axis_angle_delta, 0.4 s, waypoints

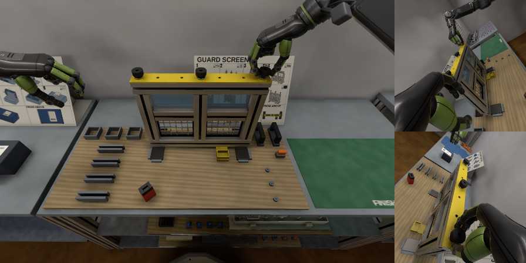R 569 -190 354, 0 -1 -100, 25 97 -1, 25, tips 14 26 124, 24 66 125, 6 65 125, -10 41 58, -21 40 53. L 465 322 342, 12 -32 -94, -32 88 -34, 43, tips 15 -18 125, 24 -76 125, 6 -75 125, -10 -41 66, -22 -39 60. Base. Head 0 49. Camera 103 1 626, 66 0 -75, 0 -100 0

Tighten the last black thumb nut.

right position: -0.2 0.0 0.0; rotation: 0.00 0.00 -1.00 45.0; gripper: 1.0; thumb: 0.2 1.3 -0.3; index: -0.1 -0.5 -0.1; middle: 0.0 -0.6 -0.2; ring: -0.1 0.1 -0.2; little: 0.0 0.1 -0.1
left position: 0.0 0.0 0.0; gripper: 4.3; thumb: 0.0 0.0 0.0; middle: 0.0 0.0 0.0; ring: 0.0 0.0 -0.1; little: 0.0 0.0 0.0
base: 0.0 0.0 0.0
